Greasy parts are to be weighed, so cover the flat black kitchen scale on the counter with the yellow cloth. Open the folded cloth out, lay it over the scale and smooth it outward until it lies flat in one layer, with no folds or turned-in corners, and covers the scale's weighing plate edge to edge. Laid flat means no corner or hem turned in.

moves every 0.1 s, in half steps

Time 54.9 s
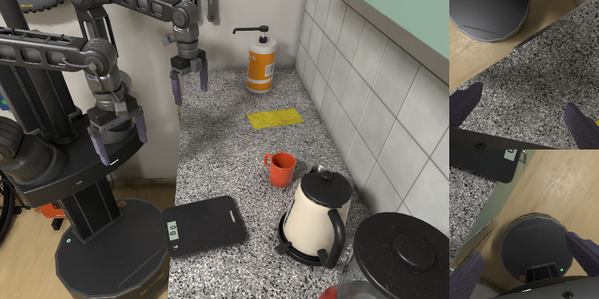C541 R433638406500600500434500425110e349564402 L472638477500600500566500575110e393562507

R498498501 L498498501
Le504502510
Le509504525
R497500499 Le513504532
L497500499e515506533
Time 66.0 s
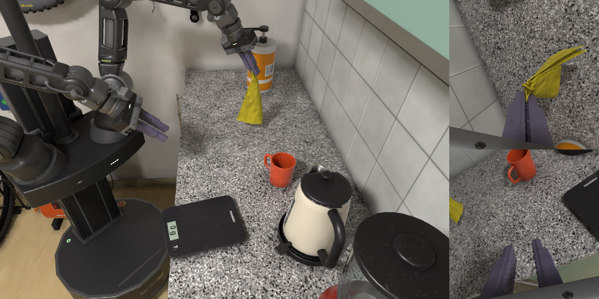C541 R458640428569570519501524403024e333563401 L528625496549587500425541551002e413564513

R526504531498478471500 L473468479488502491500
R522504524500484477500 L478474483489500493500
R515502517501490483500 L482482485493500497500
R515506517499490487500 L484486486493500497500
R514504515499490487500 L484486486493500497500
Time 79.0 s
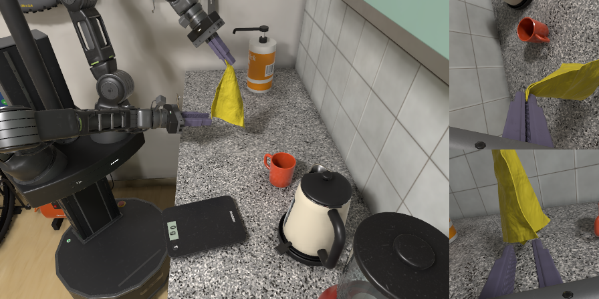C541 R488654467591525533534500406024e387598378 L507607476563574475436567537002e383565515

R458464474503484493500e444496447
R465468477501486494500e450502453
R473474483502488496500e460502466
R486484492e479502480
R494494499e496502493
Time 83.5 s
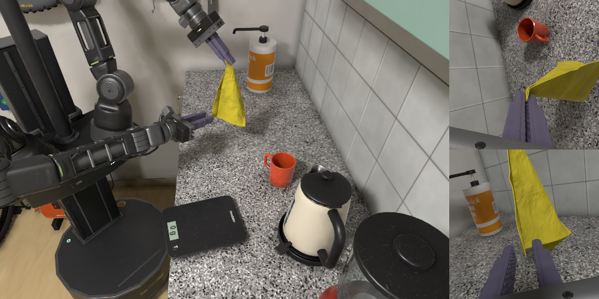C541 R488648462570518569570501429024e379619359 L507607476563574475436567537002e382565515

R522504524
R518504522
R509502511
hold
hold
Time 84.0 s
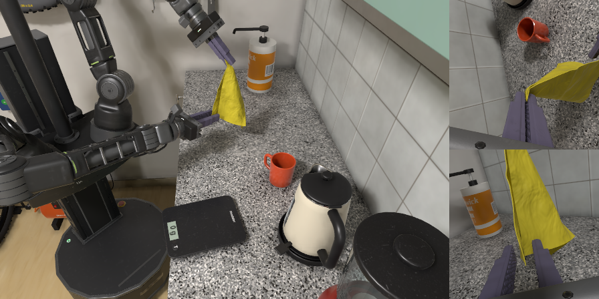C541 R492649466570518569570501429024e384620363 L507607476563574475436567537002e382565515

R496498500500500500495
hold
R498498501500500500495
hold
R497498499500500500495
R496498500500500500495
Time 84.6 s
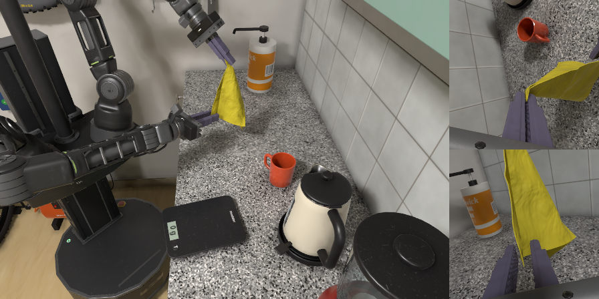C541 R492649466570518569570501429019e384620363 L507607476563574475436567537002e382565515

hold
R498498501499500498495
hold
R497498499500500500495
hold
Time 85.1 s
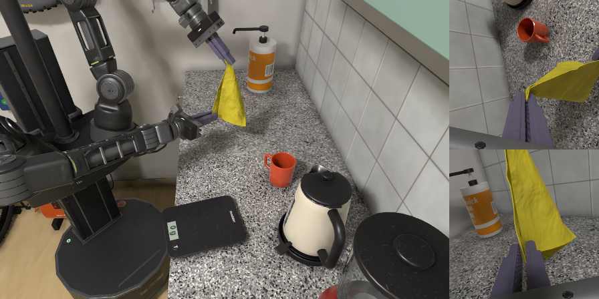C541 R492649466570518569570501429008e384620363 L507607476563574475436567537002e382565515

R497498499500500500497
hold
R497498502500500500497
hold
hold
R497498499500500500504
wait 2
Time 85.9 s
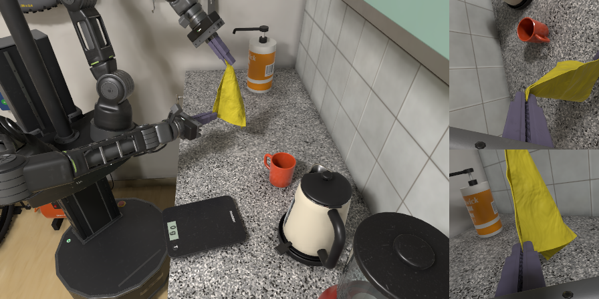C541 R492649466570519569570501429002e384619363 L507607476563574475436567537002e382565515

hold
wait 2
R502494487494502499500 L496500490498498501500
R507492470487504498500 L498502478497496502500
R511488453478504499500 L498506466493492504500
R514484439473504498500 L496508455491490505500
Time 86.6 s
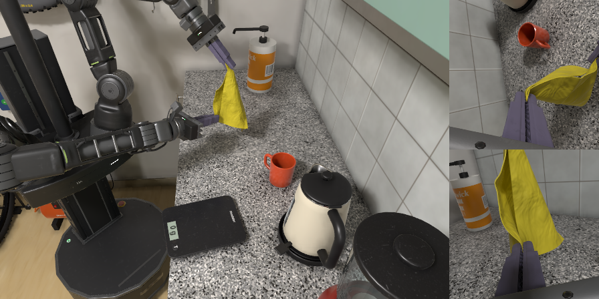C541 R495647458572526565569491428002e381612364 L507608470562575475432567531002e384565513

R517480428467506497500 L496510448490490506500
R518480423466506498500 L498510443490490506500
R522478421464508499500 L499510442490488506500
R522478421463508497500 L499510442487488506500
R521476419463508497500 L498510443487488506500
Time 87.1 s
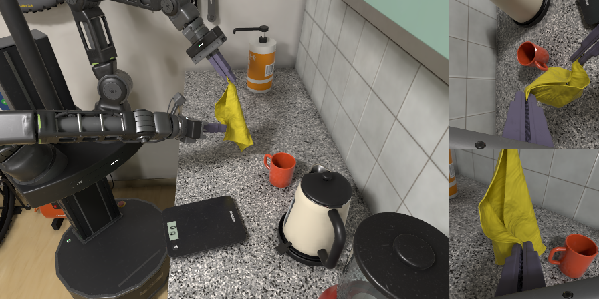C541 R501642436576543549564465431002e374592371 L507612454560576474425564516002e389563508

R520476417464508499500 L497510441488488507500
R520476417464508499500 L497510441488488507500
R521476419463506497500 L499512442490488506500
R521476419463506497500 L499510442490488506500
R521476419464508499500 L498510443488490507500
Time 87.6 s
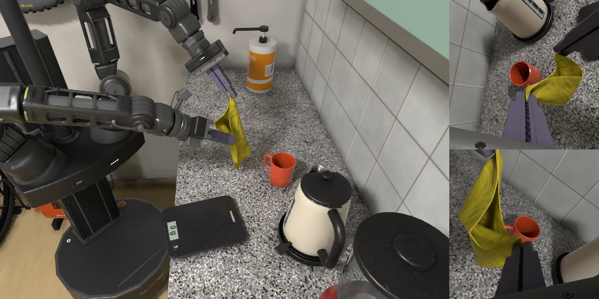C541 R507636415579554529559444442002e371582380 L508615439558577474420560502002e397561502

R520474417464508499500 L498510443488490507500
R520474417463508497500 L499510442488488507500
R521476416463508497500 L499510442489488505500
R521474419463508497500 L499510442489488505500
R520474417463508497500 L498510440488488507500
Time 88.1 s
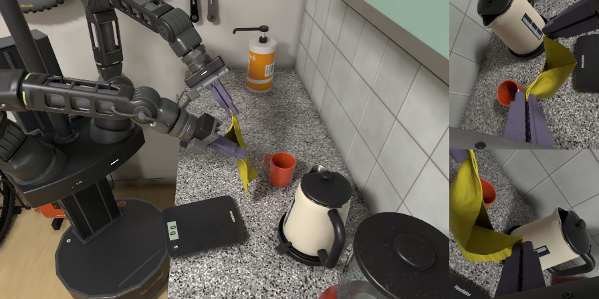C541 R514628390582558501554424463002e374579387 L508619421555578472417553485002e406561497

R520474417465508496500 L497510441488488507500
R521472419465508496500 L497510441488490507500
R519472420463506497500 L498510443488490507500
R519480432467504499500 L502512454488486507500
R521492447469504500500 L505516466488484507500
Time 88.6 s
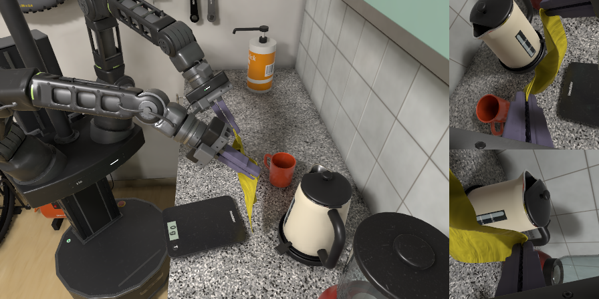C541 R520623368582553479552415487002e379581391 L509623406553580471416544469002e410562484

R518500468476498503500 L506516482487478513500
R512506488484492508500 L505514497486474516500e495510454
R509512495487490510500 L506514506486472516500e486512447
R511514498490490511500 L507516507488470515500e489514448
R512516497488490512500 L508516509489470516500e494516448
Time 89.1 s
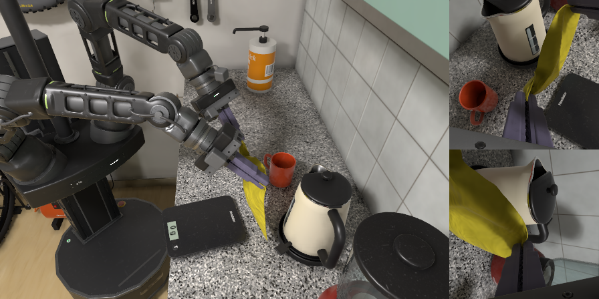C541 R524626365579557477559419504002e386587390 L512628406548583474423527443002e408565471

R513518499487490510500 L511516510487470517500e496520448
R511516503489490509500 L509516511488474515500e501520455
R508514502491492508500 L507512507490478513500e504516465
R504508500493494507500 L503508505492482510500
R503506501495496503500 L503506505494486506500
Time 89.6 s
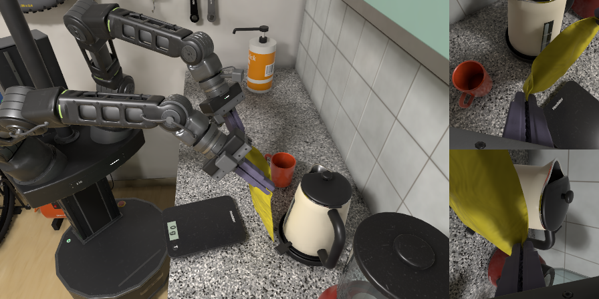C541 R528630365576561477565425516002e391594390 L514632407543587475435511425002e408569461

R501504502498498501500
hold
hold
hold
hold
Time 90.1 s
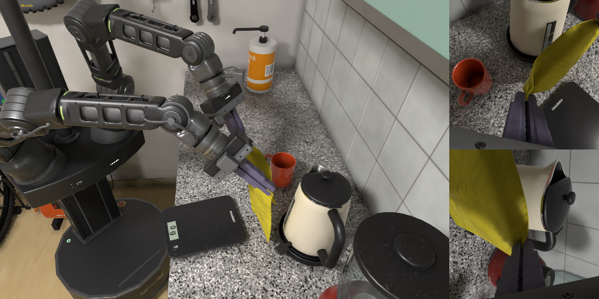C541 R528630365576561478565425516002e392594390 L514632408543587475436510424002e408569461

hold
hold
hold
hold
hold
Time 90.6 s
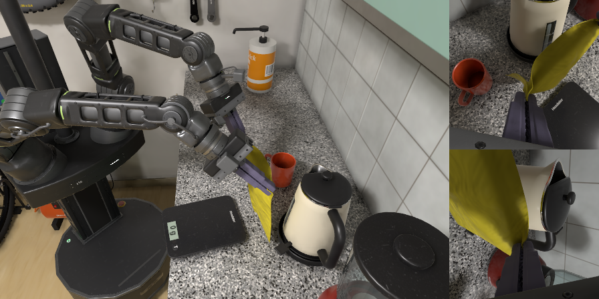C541 R528630365576561478565425516002e392594390 L514632408543587475436510424002e408569461

hold
hold
hold
hold
hold
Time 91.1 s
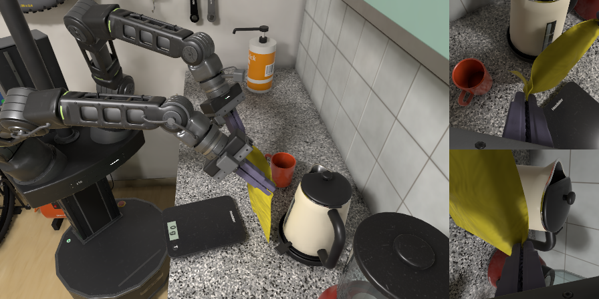C541 R528630365576561478565425516002e392594390 L514632408543587475436510424002e408569461

hold
hold
hold
hold
hold
